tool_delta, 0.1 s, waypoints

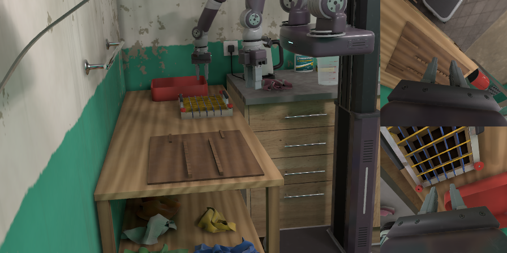R 35 442 2210, 0 100 0, -99 0 12, 32. L 199 340 1517, 2 100 -1, 54 -2 -84, 32. Base. Camera 571, -2 30 95, 100 6 0

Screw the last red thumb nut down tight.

R498494500500500489500 L511470509502500503500 B500500500
